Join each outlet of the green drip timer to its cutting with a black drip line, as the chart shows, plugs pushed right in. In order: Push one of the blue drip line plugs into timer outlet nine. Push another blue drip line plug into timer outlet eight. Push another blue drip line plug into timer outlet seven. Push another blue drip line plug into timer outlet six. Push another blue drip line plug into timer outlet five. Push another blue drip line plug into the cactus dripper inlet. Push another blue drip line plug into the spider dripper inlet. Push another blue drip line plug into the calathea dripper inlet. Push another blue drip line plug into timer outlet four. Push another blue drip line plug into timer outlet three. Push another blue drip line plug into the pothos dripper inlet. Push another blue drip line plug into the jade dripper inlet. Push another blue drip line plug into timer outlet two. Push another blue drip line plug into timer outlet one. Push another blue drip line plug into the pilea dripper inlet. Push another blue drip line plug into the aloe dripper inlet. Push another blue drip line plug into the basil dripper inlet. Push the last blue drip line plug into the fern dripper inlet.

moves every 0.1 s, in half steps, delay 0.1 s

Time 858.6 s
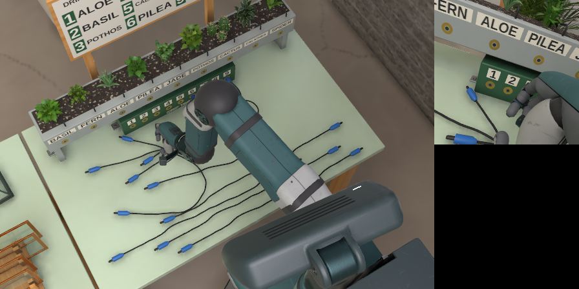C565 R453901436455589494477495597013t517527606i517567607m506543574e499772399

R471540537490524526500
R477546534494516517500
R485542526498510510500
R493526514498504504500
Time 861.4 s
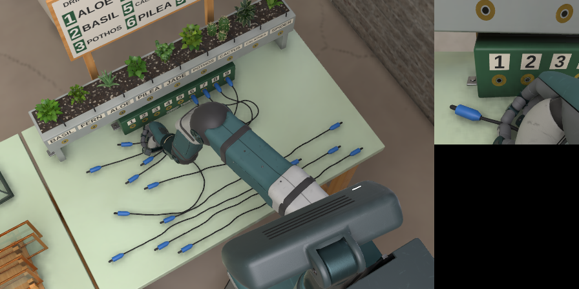C565 R439920445441580493492503600000t517537607i519552609m507543574e495796400

hold
Rt501510495i502490494m500500497
Rt501510495m500500497
Ri502490494m500500497
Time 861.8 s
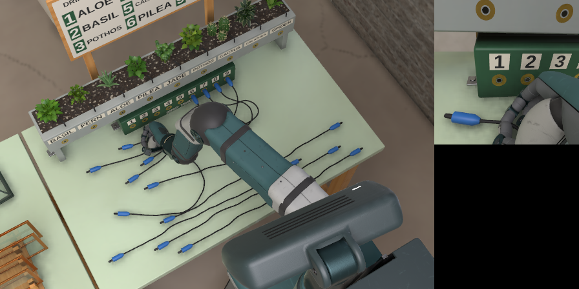C565 R439920445441580493492503600000t518539605i520550607m507544571e495796400

Rt501511494i502490493m500500497
R501498498i502489493m500500497
R502484496t501512494i502489492m500500497
R503466493m500500497
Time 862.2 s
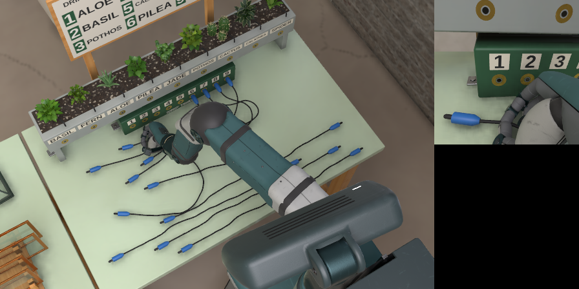C565 R439920445441580492492503600000t518540605i520550607m507544567e495796400

R509454486t501512493i502488491m500500497
R511454481500498500500t501513493
R507468486t502514492i503487490m500501498
Rt502515491i503485489
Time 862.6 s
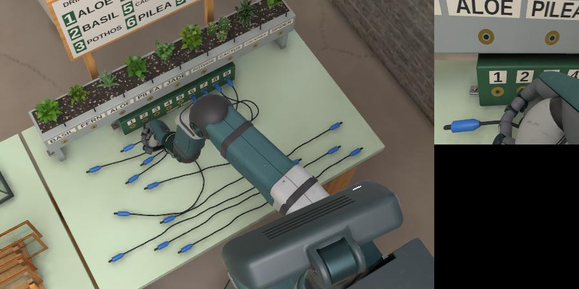C565 R441911442441580493491503600000t518540605i520550608m507544564e495786400

Rt502516490i503484488
hold
Ri504484487
Rt502517489
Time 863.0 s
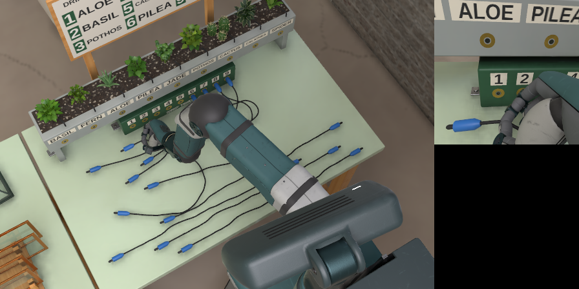C565 R441910442441580492491503600000t518541605i520550608m507545563e495785400

hold
hold
hold
hold
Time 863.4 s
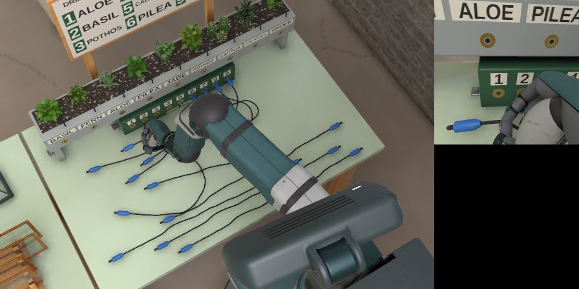C565 R441910442441580492491503600000t518541605i519550608m507545563e495785400

hold
R514484498488510501500
R531470495479520503500
R545462495471528506500
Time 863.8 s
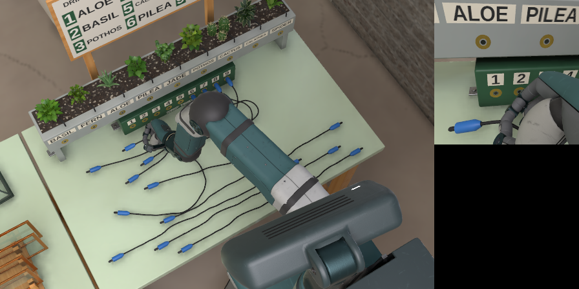C565 R443908442440579491495508600000t518541605i519550608m507545563e496783400

R554462494468534507500
R560466495466538506500
R562472496467538504500
R565476498469540505500
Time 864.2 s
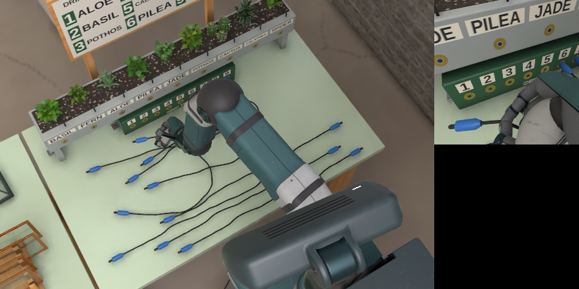C565 R454901440433574489519531593000t518541605i519550608m507545563e500771400

R567480498471542506500
R568486501471542504500
R570490502474542503500
R572492503474544503500
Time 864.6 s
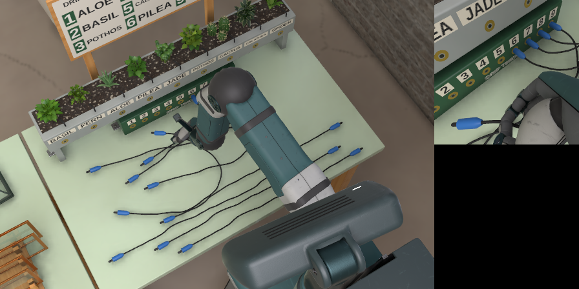C565 R470896440427569497546552572000t518541605i519550608m507545563e508761402

R572494503474544503500
R573496506477544502500
R574498508479544503500
R573498510479546503500
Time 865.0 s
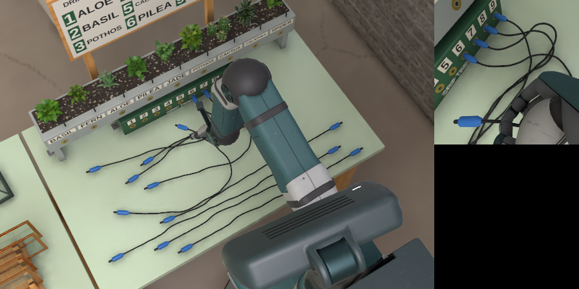C565 R485895441426567509563564544000t518541605i519550608m507545563e515757405

R574500513479546501500
R575500515481546502500
R576500516481546502500
R576502518481548502500
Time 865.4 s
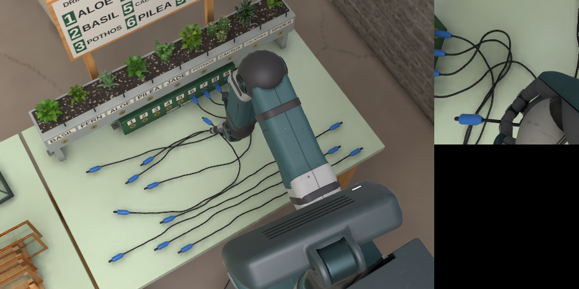C565 R498895443430568523571569515000t518541605i519550608m507545563e521755407

R577504521482548500500
R577504523484548501500
R578504526484548501500
R578508528484548501500
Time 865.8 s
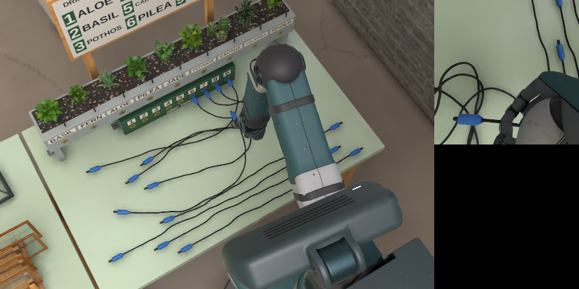C565 R514896448440571537570569481000t518541605i519550608m507545563e530754410

R577512530485548499500
R575518529485546499500
R569526526487544500500
R560538524489538499500
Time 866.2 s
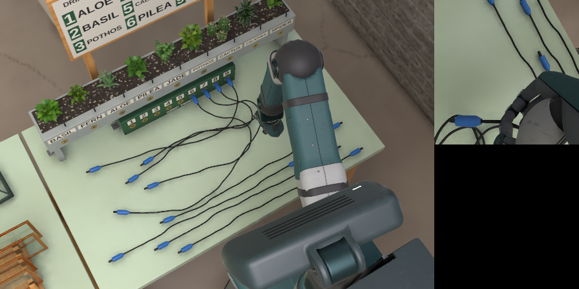C565 R530899454454575547558566451000t518541605i519550608m507545563e539756414

R546548520489532499500t503516490
R528546511492522498500
R514538504496512500500
R505522503
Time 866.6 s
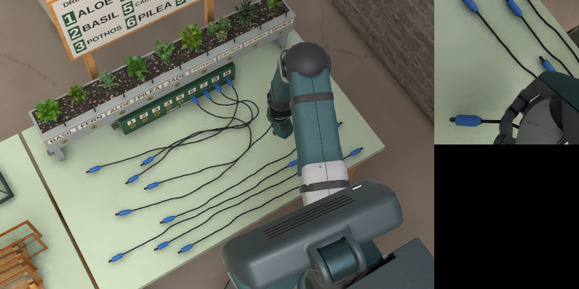C565 R539909458465579551546562436000t518541605i519550608m507545563e544765419

hold
R500500500
R498500499500500500500
hold
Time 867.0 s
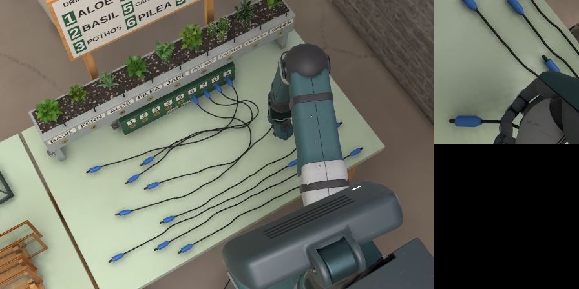C565 R539910458465579551546562436000t518541605i519550608m507545563e545768420

R500500500
hold
hold
Rt501509494i502491492m500500502
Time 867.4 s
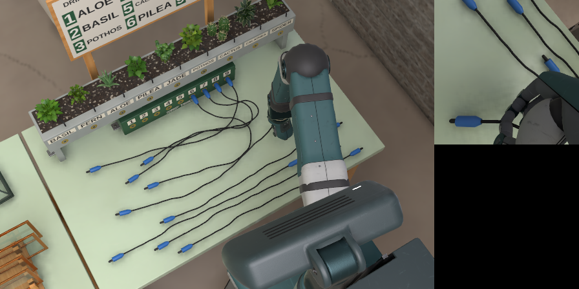C565 R539911458465579551546561436000t518541605i519550608m507545563e545768420

Rt500497500i499506498m500500504
Rt500489500i498516500m500498508
Rt499484502i497518501m499499509
Rt500485502i498516501
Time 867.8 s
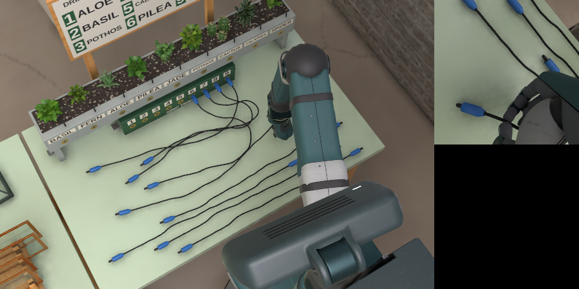C565 R539911458465579551546562436001t518535605i518560607m507543569e545768420

Rt500492501i499506500m500501504
Rt500498500i500501500
Rt500501500i500498500m500500501
hold
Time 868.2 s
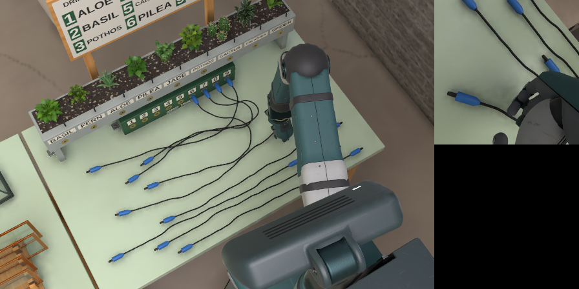C565 R539911458465579551546562436017t517525606i517569608m506544574e545768420

hold
hold
R504492502504482500500t500501500i500498500
R505484503511464501500m500500499
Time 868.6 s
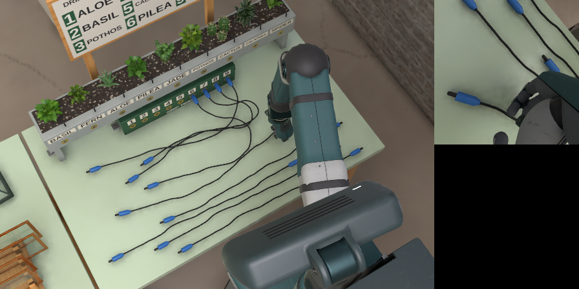C565 R539910458465579550547562437015t517526606i517568608m506544574e545768420

R509484504514448498500t499500500i500499500m500500499
R510488507518438495500t500503499i501497499
R511490510519434493500t500501500i500499500m500500501
R510494511518434491500i500501500m500500501
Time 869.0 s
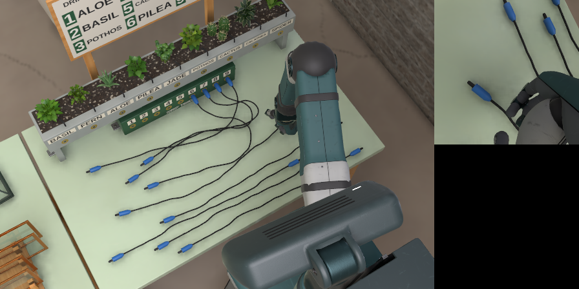C565 R541907459446574539570566472012t517528606i518566607m506543574e549765419

R509496509519432487500t500499501i499501501
R509496509520432485500i500501500
R508496511519434483500
R508498511518436480500
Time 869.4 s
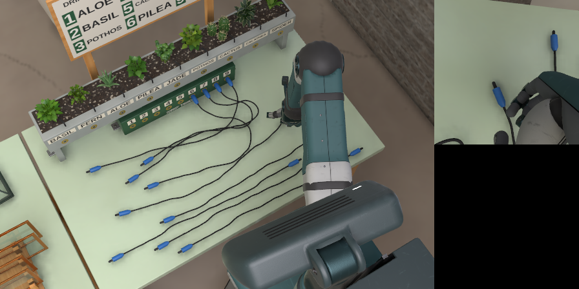C565 R542906460439577521579558518013t517527607i517567608m506543574e552765419

R506500510519436478500
R505500509518436475500
R504498511516436475500
R504498511517438473500
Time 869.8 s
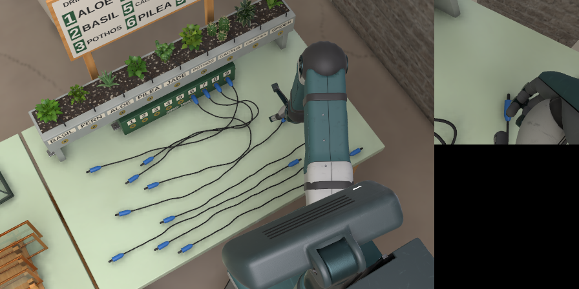C565 R544906462446584505571543556013t517527607i517567608m506543574e554765419

R504500511518438471500
R503500508519438469500
R501500507517440468500
R500500504518440466500
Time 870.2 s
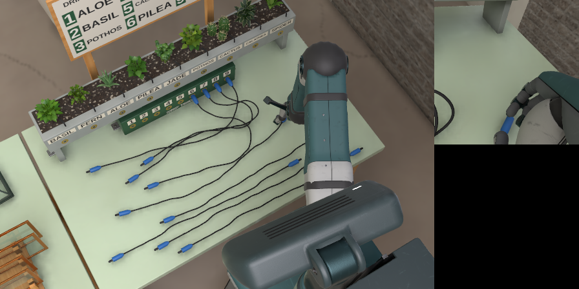C565 R546907463465594496545520587013t517527607i517567608m506543574e554766420

R500502504517442464500
R500502504517442464500
R499502506518444462500
R500504504519444460500
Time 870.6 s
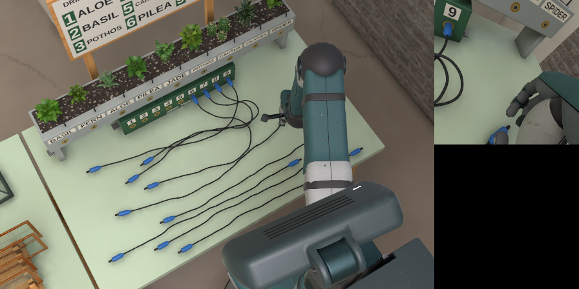C565 R547907465496600500502500600013t517527607i517567608m506543574e553768420

R501504503518446458500
R501504503518448458500
R502506501518450458500
R502508501518452458500
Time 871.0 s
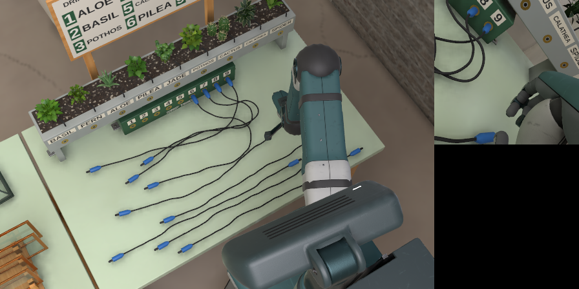C565 R548908466521597515467493594013t517527607i517567608m506543574e551770421

R502506501516458461500
R502504501514466467500
R502504501512474475500
R500504500509482480500
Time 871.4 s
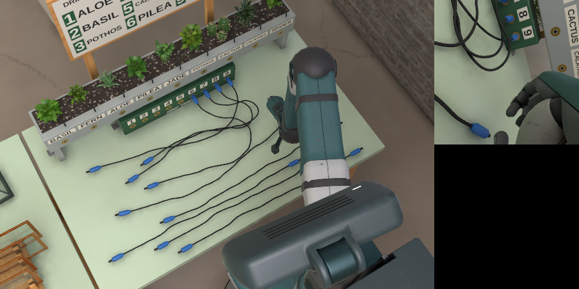C565 R549909467540585535439497579013t517527607i517567608m506543574e549775422

R500502500505490489500
hold
hold
hold
R506530501
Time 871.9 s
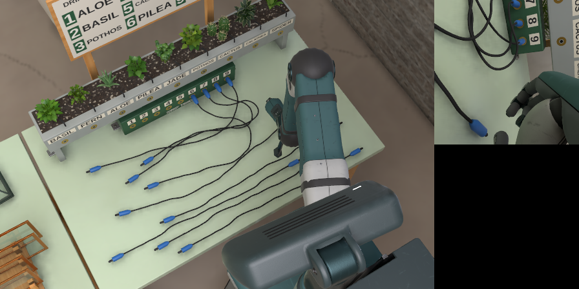C565 R550909467542582539435498576013t517527607i517567608m506543574e549776422

R512556503500502500500
R510558502
R504542502499502502500
R501522498
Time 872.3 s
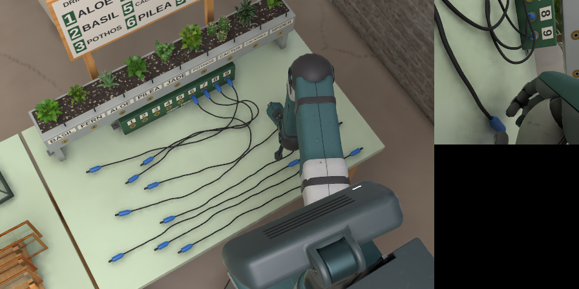C565 R551918468543582538436498577013t517527607i517567608m506543574e550786424

hold
hold
R500504500t501505500i500495500
hold
hold
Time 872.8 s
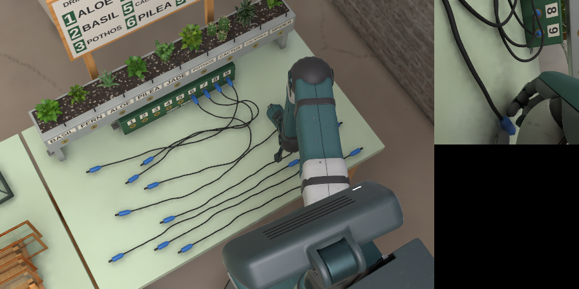C565 R551920468543582537436498577011t516529606i517566607m506543574e550787424

Ri500496500
Ri501496501
Ri501496501
Rt501502501i501496501
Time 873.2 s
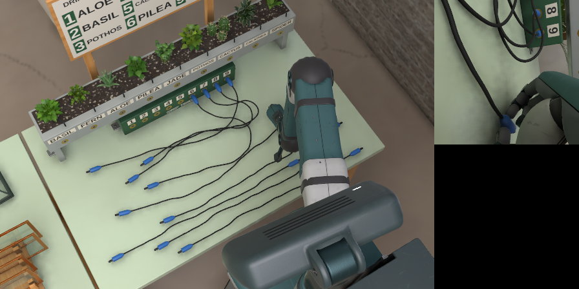C565 R551920468543582538436498577006t517532606i518563607m506543574e550787424

Rt500503500i500495500
Ri500495500
R504506497t501501498i500497498m500500499
Rt502508495i502491495m500500497
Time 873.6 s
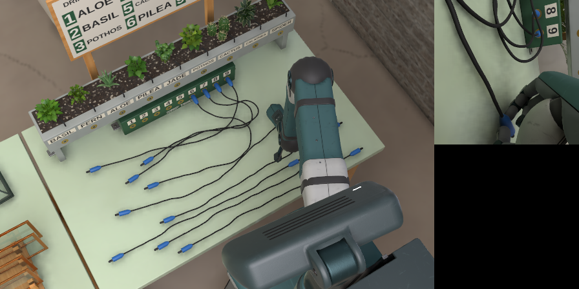C565 R551920468542582538436497577003t517534606i518560608m506543574e550787424

Rt502514492i503486491
R501502498t502515492i503485491m500500497
R501492498t502516492i503484491m500500497
R501478498m500500497
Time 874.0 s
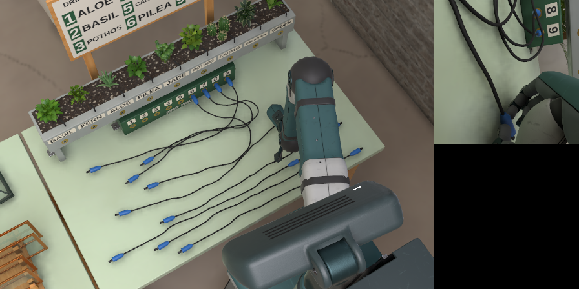C565 R551920468543582537437498577001t518535605i519560607m506543571e550786424

R500460500t501514493i502485492m500500497
R501454498t501510495i502488494m500500497
R501470498t500506497i501492496m500500497
R500488500m500500497
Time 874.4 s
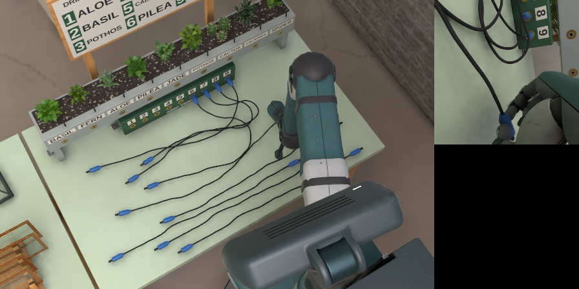C565 R551912467543582537436498577001t518535606i520559608m506544567e550779423

Rm500500497
hold
hold
R494482499495492491500m500501499
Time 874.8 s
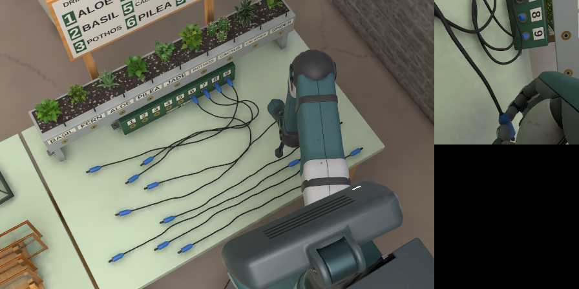C565 R551911468543582537436498577002t518535606i518559608m506544564e550778423

R485456499491480482500
R474434499488470474500
R466424497486462469500
R459424494483456465500t501508496i502491494
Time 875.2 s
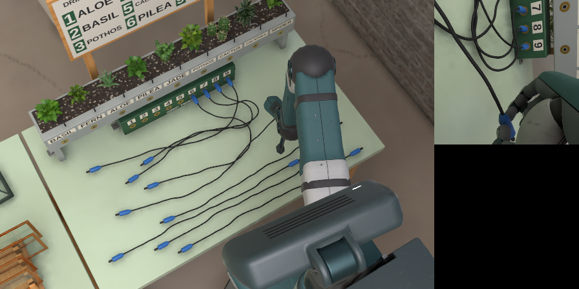C565 R548901467548579539425513565002t518535606i518559608m506545563e546764419

R453430491483452465500t501510495i502489493
R445442490484450468500t501512494i503488492
R437456488486448469500t501514493i503486491
R424476484485446471500t501515492i503485490
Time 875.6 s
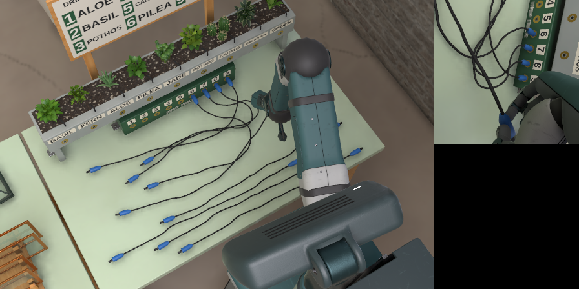C565 R537887466550571549414538534001t518535605i521559608m506545563e539750411

R414494481486446473500t502515492i500484489
R408512479491448478500
R406526478493452481500
R402542478493458486500
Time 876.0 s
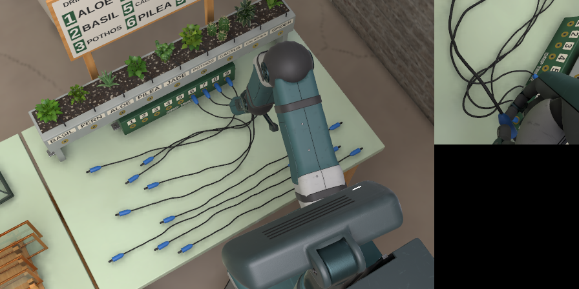C565 R522886463543568560416554500001t518535606i518559608m506545563e531750408

R399552479494462488500
R395562479497466492500
R392570480498468495500
R393574487498472495500
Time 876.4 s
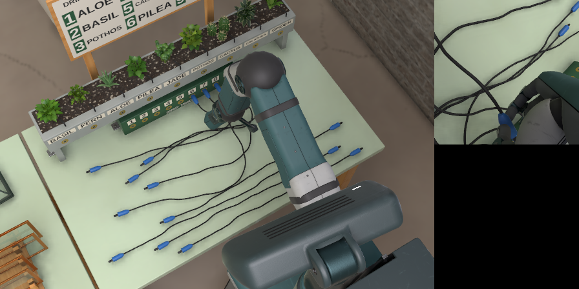C565 R501897460531567568425561475001t518535606i518559608m506545563e518759408

R395572497500476496500
R415552520501484498500
R441526541
R465508541
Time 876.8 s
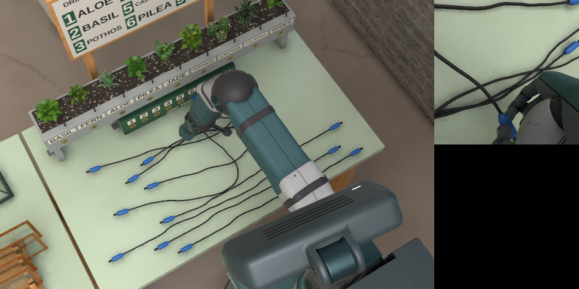C565 R480911462521566572433563461001t518535606i518559608m506545563e507778408

R480502524
R489500510t501515492i503485490
Rt500511494i502488492m500501499
Rt500506497i501492495m500501498
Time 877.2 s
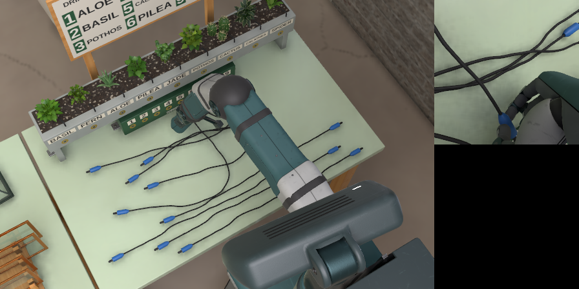C565 R476912467521566572432563462001t518535606i519559608m506545563e506780408

Rm500501499
hold
R499500502498502499500m500500501
R496500509491504496500
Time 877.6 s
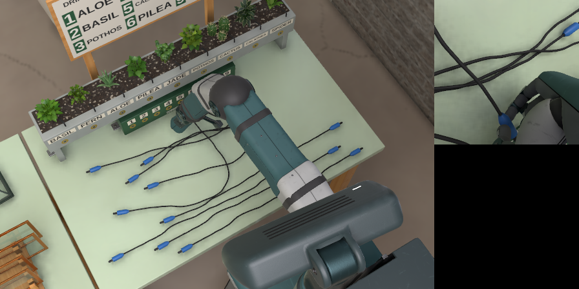C565 R476912467521566572432563462002t518535606i518559608m506546562e506780408

R494500517485506491500
R492500521481508489500
R491498520481508489500
R491498515
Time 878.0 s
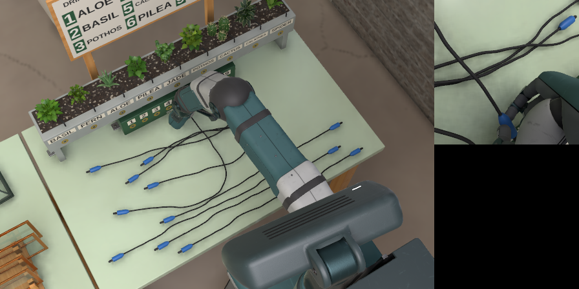C565 R475912470528572563434562458002t518535606i518559608m506546563e506785409

R491498514496502498500t500509496i502490494
R492500512t500506497i502493495
R492498512
R497500507t500506498
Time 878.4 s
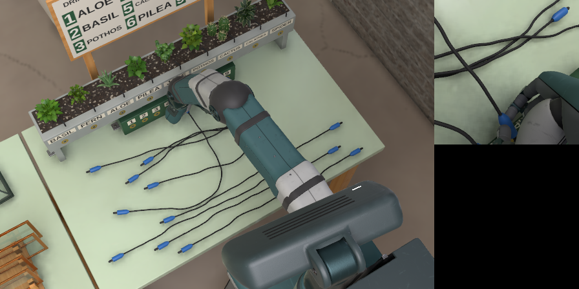C565 R473912473530574560435562456002t518535605i519559607m506546563e506788409

R498500504t500507497i501492495
Rt500509496i501490494
Rt501511495i502489493
Rt501513494i503486492
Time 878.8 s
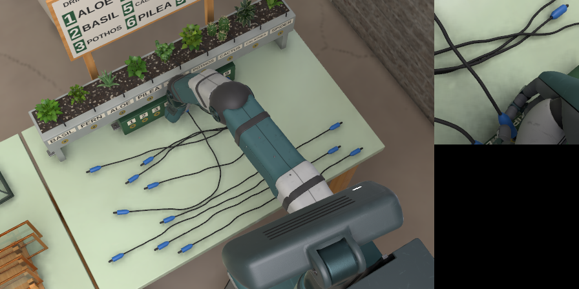C565 R473912473530574560435562456002t518535605i518559607m506546563e506788409

R497500505t501515492i503485490
R495500511t501516492i502484490
R492498516
R491500515
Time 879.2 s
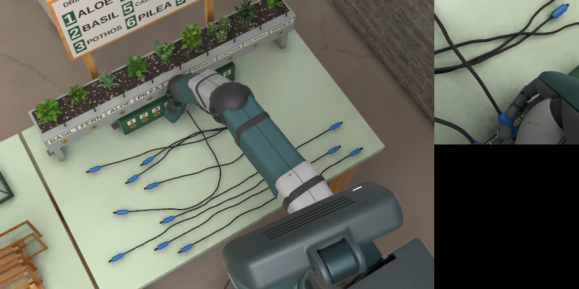C565 R472912474530574560435562456002t518535605i519559607m506546563e506789409

R490498517
R493494519
R493494519
R491498515
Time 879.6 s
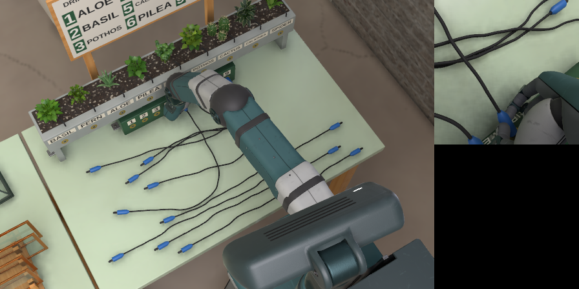C565 R472912476530574560435562456001t519536605i519559607m506546563e506791409

R493500510
R497498505
R501496503
hold
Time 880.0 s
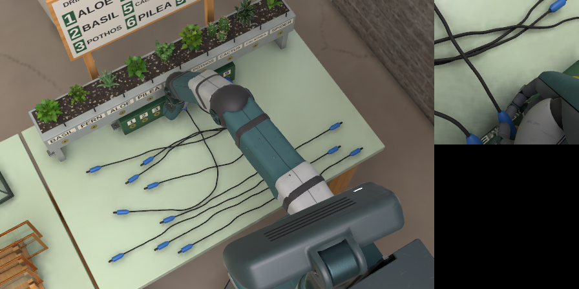C565 R471912476530574560435562456001t520536605i519559607m506546563e506791409

hold
Rt499511494i502486491
R499498502t500504498i501494497
Rt500499500i500501500
